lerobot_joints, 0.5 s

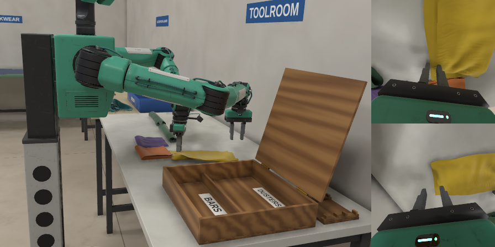R joints 77 18 -84 72 77 -88 -26, 687 -67 948, 0 0 -100, -99 17 0, 35. L joints 90 24 -121 111 80 -58 -112, 458 57 866, -3 -7 -100, -38 -92 8, 18. Torso joints 703. Base. Camera 34 -1453 1378, 28 93 -24, 96 -28 4
{"right_j1.pos": 76.8, "right_j2.pos": 18.0, "right_j3.pos": -83.9, "right_j4.pos": 72.3, "right_j5.pos": 77.0, "right_j6.pos": -87.7, "right_j7.pos": -26.2, "right_grip.pos": 32, "left_j1.pos": 90.4, "left_j2.pos": 23.7, "left_j3.pos": -120.7, "left_j4.pos": 111.5, "left_j5.pos": 79.7, "left_j6.pos": -57.6, "left_j7.pos": -112.4, "left_grip.pos": 16, "t1.pos": 702.6, "forward.pos": 0.0, "left.pos": 0.0, "turn_left.pos": 0.0}

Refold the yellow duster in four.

{"right_j1.pos": 76.8, "right_j2.pos": 18.0, "right_j3.pos": -83.9, "right_j4.pos": 72.2, "right_j5.pos": 77.0, "right_j6.pos": -87.7, "right_j7.pos": -26.3, "right_grip.pos": 32, "left_j1.pos": 91.8, "left_j2.pos": 19.1, "left_j3.pos": -122.1, "left_j4.pos": 111.3, "left_j5.pos": 77.7, "left_j6.pos": -63.0, "left_j7.pos": -107.0, "left_grip.pos": 16, "t1.pos": 702.6, "forward.pos": 0.1, "left.pos": 0.0, "turn_left.pos": 0.0}
